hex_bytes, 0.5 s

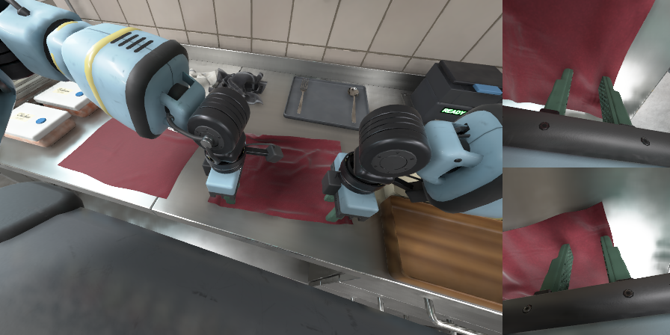R 177 380 164, -1 100 0, -16 0 -99, 36. L -43 380 204, 0 100 1, -18 1 -98, 34. Base. Head 17 54. Camera 394, 0 81 58, 100 0 0

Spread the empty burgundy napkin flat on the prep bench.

7FB7FB80E8187FC800B947FD80080B800800800B7A800800800800800
